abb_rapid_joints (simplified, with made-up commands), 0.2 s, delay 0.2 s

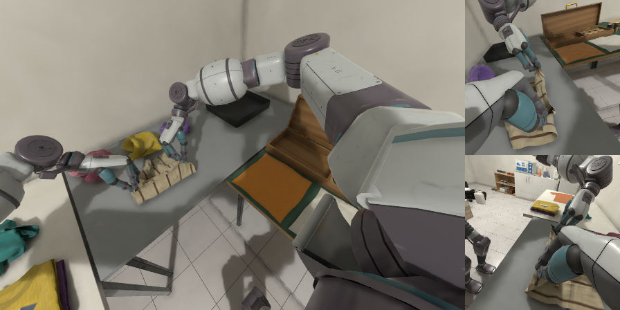R joints 117 52 -111 91 136 -66 -59, 643 -211 910, -37 2 -93, 4 100 1, 0, tips 22 54 153, 31 65 155, 4 61 155. L joints 101 34 -87 88 117 -65 -36, 662 -3 898, -37 -1 -93, -6 100 1, 0, tips 18 -51 153, 26 -62 155, 6 -60 155. Torso joints 454. Base. Head -45 48. Camera 185 -56 1409, 47 -47 -74, -71 -71 0
T_ROB_R: MoveAbsJ [117.5,51.6,-110.5,90.7,136.3,-65.9,-59.5], v10, fine, tool0;
T_ROB_R: g_MoveTo 0.0;
T_ROB_R: Set_thumb [21.7,53.8,153.2];
T_ROB_R: Set_index [31.2,64.8,154.8];
T_ROB_R: Set_middle [4.3,61.4,155.4];
T_ROB_L: MoveAbsJ [100.9,34.2,-87.1,87.9,116.6,-65.2,-36.2], v10, fine, tool0;
T_ROB_L: g_MoveTo 0.0;
T_ROB_L: Set_thumb [18.0,-50.7,152.8];
T_ROB_L: Set_index [25.8,-62.5,154.5];
T_ROB_L: Set_middle [6.4,-60.2,154.9];
Set_torso [453.7];
Set_base [0.0,0.0,0.0];
Set_head [-44.9,48.1];

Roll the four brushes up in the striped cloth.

T_ROB_R: MoveAbsJ [116.2,46.2,-111.3,81.1,143.4,-76.5,-59.5], v200, fine, tool0;
T_ROB_R: g_MoveTo 0.6;
T_ROB_R: Set_thumb [23.7,77.2,143.7];
T_ROB_R: Set_index [28.5,48.9,147.8];
T_ROB_R: Set_middle [6.2,52.8,150.5];
T_ROB_L: MoveAbsJ [100.5,29.8,-86.6,77.5,125.4,-75.0,-39.1], v300, fine, tool0;
T_ROB_L: Set_thumb [24.5,-74.7,143.3];
T_ROB_L: Set_index [28.4,-45.1,147.3];
T_ROB_L: Set_middle [6.9,-52.1,150.5];
